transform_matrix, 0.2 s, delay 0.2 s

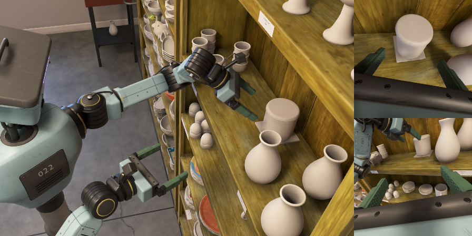R 389 225 1529, 17 98 -6, 98 -17 -1, 110. L 441 534 1568, 65 45 -62, 58 -81 1, 110. Camera 785 -179 2237, -49 53 -69, 74 68 0
right matrix: 0.016 0.985 0.172 0.389 0.059 -0.173 0.983 0.225 0.998 -0.005 -0.061 1.529; gripper: 0.110
left matrix: 0.497 0.580 0.646 0.441 0.365 -0.815 0.450 0.534 0.787 0.012 -0.616 1.568; gripper: 0.110

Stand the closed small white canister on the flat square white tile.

right matrix: 0.015 0.985 0.172 0.389 0.056 -0.173 0.983 0.225 0.998 -0.005 -0.058 1.529
left matrix: 0.501 0.580 0.643 0.408 0.360 -0.815 0.455 0.507 0.787 0.003 -0.617 1.575
